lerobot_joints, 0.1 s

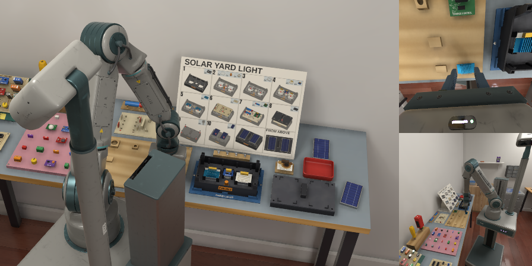R joints 66 33 -35 138 53 23 -78, 16 -328 41, 1 0 -100, -94 -34 -1, 41. Torso joints 550. Base. Camera -643 791 1453, 32 -65 -69, -88 -47 3
{"j1.pos": 66.4, "j2.pos": 32.7, "j3.pos": -35.4, "j4.pos": 138.1, "j5.pos": 53.0, "j6.pos": 23.4, "j7.pos": -77.7, "grip.pos": 37, "t1.pos": 550.1, "forward.pos": 0.0, "left.pos": 0.0, "turn_left.pos": 0.0}

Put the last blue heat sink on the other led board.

{"j1.pos": 69.8, "j2.pos": 34.4, "j3.pos": -31.5, "j4.pos": 138.0, "j5.pos": 56.2, "j6.pos": 21.2, "j7.pos": -81.3, "grip.pos": 37, "t1.pos": 550.0, "forward.pos": 0.0, "left.pos": 0.0, "turn_left.pos": 0.0}
